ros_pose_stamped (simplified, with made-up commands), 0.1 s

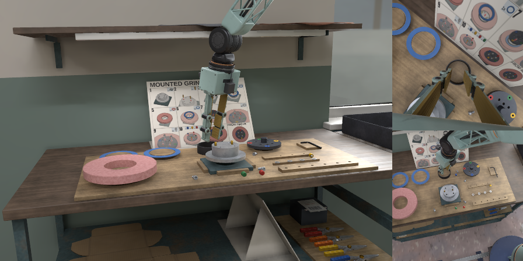R 754 511 86, 19 11 -98, 50 -86 0, 41. Base. Camera -508 852 381, 95 -21 -21, -23 -97 -3
pose: {position: {x: 0.7538, y: 0.5111, z: 0.0863}, orientation: {x: -0.959, y: -0.260, z: -0.107, w: 0.029}}
gripper: {position: 0.0408}
base: {forward: 0.0000, left: 0.0000, turn_left: 0.000}

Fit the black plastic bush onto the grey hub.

pose: {position: {x: 0.7610, y: 0.5127, z: 0.0726}, orientation: {x: -0.960, y: -0.250, z: -0.125, w: 0.032}}
gripper: {position: 0.0735}
